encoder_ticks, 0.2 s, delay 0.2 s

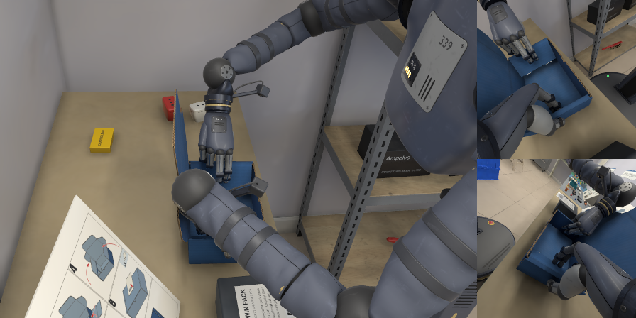R joints 32 54 -59 102 91 -56 -64, 407 -184 58, 1 3 -100, -1 100 3, 33, tips 15 25 123, 24 73 125, 6 74 124, -10 40 63, -22 40 57. L joints 30 15 -48 88 58 -88 -36, 399 25 40, -27 22 -94, 0 97 23, 4, tips 15 -32 125, 23 -51 124, 8 -52 123, -10 -43 54, -22 -42 50. Torso joints 792. Base. Camera 457 594 723, -9 -78 -63, -100 4 8
2414,2666,1380,3203,3084,1416,1325,33,15,25,123,24,73,125,6,74,124,-10,40,63,-22,40,57,2387,2223,1500,3045,2706,1043,1633,4,15,-32,125,23,-51,124,8,-52,123,-10,-43,54,-22,-42,50,792,0,0,2048

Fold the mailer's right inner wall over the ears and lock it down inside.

2442,2653,1353,3216,2999,1386,1402,27,15,29,123,24,70,125,6,71,124,-10,40,63,-21,40,58,2383,2220,1495,3025,2704,1046,1626,0,19,-67,109,20,-38,119,5,-39,117,-11,-42,56,-21,-42,50,792,0,0,2048
